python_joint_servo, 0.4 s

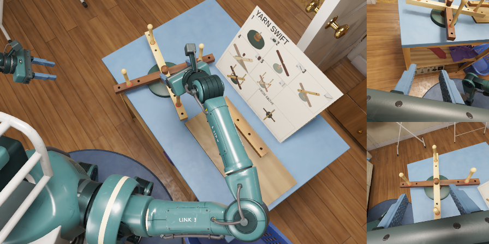R joints -25 112 39 112 -54 48 -17, 480 -248 321, 51 54 -67, 73 -68 0, 80. L joints 25 63 -17 119 -88 66 -26, 447 218 157, 37 -65 -67, -87 -49 -1, 45. Torso joints 308. Base. Camera 68 -382 1074, 32 9 -94, 27 -96 0
right.servo_j([-0.429, 1.951, 0.684, 1.948, -0.949, 0.836, -0.299])
right.gripper.move(0.080)
left.servo_j([0.431, 1.106, -0.298, 2.081, -1.530, 1.143, -0.447])
left.gripper.move(0.045)
torso.move(0.308)
base.move(0.000, 0.000, 0.000)

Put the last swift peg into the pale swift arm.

finish()
